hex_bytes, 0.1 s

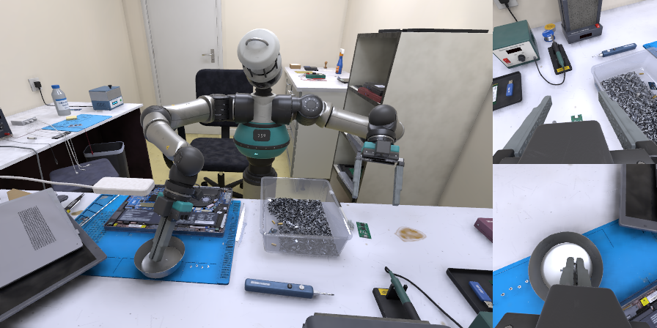R -203 450 410, -31 83 -47, -83 0 56, 3. L 318 345 499, -25 66 -71, -94 0 33, 79. Camera 472, 0 46 89, 100 -1 0

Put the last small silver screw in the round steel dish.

800800800800800800F1780080080080080080002F
